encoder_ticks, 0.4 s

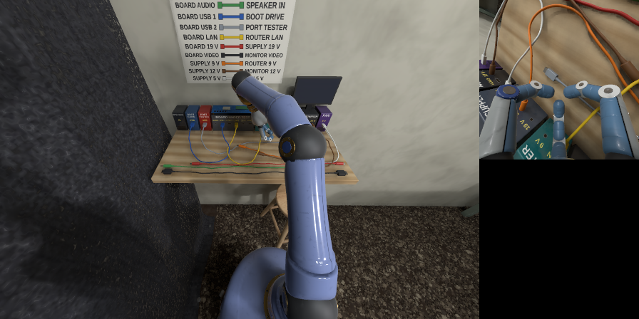R joints 1 38 31 57 -48 104 -66, 584 5 40, -2 -54 -84, 5 84 -54, 17, tips 0 -17 133, 14 8 132, -14 8 132. Torso joints 261. Base. Head 0 44. Camera 22 151 439, 72 0 -69, 0 -100 0
2055,2478,2398,2692,1500,3234,1297,17,0,-17,133,14,8,132,-14,8,132,261,0,0,2048,2047,2548

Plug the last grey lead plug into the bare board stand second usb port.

2101,2455,2396,2783,1510,3163,1306,17,0,-17,133,14,8,132,-15,9,132,261,0,0,2048,2047,2548
